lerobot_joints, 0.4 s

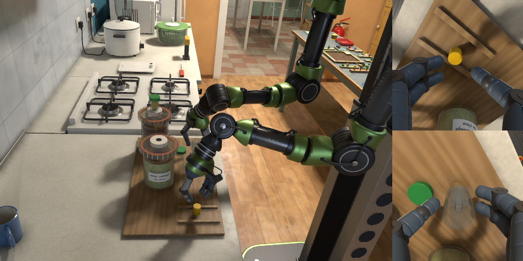R joints -13 -3 99 -31 -69 -128, 492 -183 65, 0 0 -100, -82 58 0, 45, tips 0 -31 145, 12 31 146, -12 30 146. L joints -19 4 95 -30 -72 -130, 529 120 92, 0 0 -100, 88 48 0, 34, tips 0 26 145, 12 -25 146, -12 -25 146. Torso joints 798. Base. Camera 669 843 774, -14 -84 -53, -99 13 6
{"right_j1.pos": -12.7, "right_j2.pos": -3.2, "right_j3.pos": 98.8, "right_j4.pos": -30.8, "right_j5.pos": -69.2, "right_j6.pos": -127.8, "right_grip.pos": 36, "right_thumb_x.pos": 0.0, "right_thumb_y.pos": -31.4, "right_thumb_z.pos": 145.2, "right_index_x.pos": 11.5, "right_index_y.pos": 30.6, "right_index_z.pos": 146.4, "right_middle_x.pos": -11.5, "right_middle_y.pos": 30.3, "right_middle_z.pos": 146.5, "left_j1.pos": -19.2, "left_j2.pos": 3.9, "left_j3.pos": 95.2, "left_j4.pos": -29.8, "left_j5.pos": -72.1, "left_j6.pos": -129.8, "left_grip.pos": 27, "left_thumb_x.pos": 0.0, "left_thumb_y.pos": 26.1, "left_thumb_z.pos": 145.2, "left_index_x.pos": 11.5, "left_index_y.pos": -25.3, "left_index_z.pos": 146.3, "left_middle_x.pos": -11.5, "left_middle_y.pos": -25.4, "left_middle_z.pos": 146.3, "t1.pos": 798.0, "forward.pos": 0.0, "left.pos": 0.0, "turn_left.pos": 0.0}

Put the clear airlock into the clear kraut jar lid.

{"right_j1.pos": -12.6, "right_j2.pos": -3.2, "right_j3.pos": 98.8, "right_j4.pos": -30.8, "right_j5.pos": -69.2, "right_j6.pos": -127.8, "right_grip.pos": 30, "right_thumb_x.pos": 0.0, "right_thumb_y.pos": -27.4, "right_thumb_z.pos": 145.2, "right_index_x.pos": 11.5, "right_index_y.pos": 26.1, "right_index_z.pos": 146.4, "right_middle_x.pos": -11.5, "right_middle_y.pos": 25.8, "right_middle_z.pos": 146.5, "left_j1.pos": -19.1, "left_j2.pos": 3.6, "left_j3.pos": 95.1, "left_j4.pos": -29.9, "left_j5.pos": -71.8, "left_j6.pos": -129.4, "left_grip.pos": 28, "left_thumb_x.pos": 0.0, "left_thumb_y.pos": 26.2, "left_thumb_z.pos": 145.7, "left_index_x.pos": 11.5, "left_index_y.pos": -25.7, "left_index_z.pos": 146.4, "left_middle_x.pos": -11.5, "left_middle_y.pos": -25.8, "left_middle_z.pos": 146.2, "t1.pos": 798.0, "forward.pos": -0.1, "left.pos": 0.0, "turn_left.pos": 0.0}
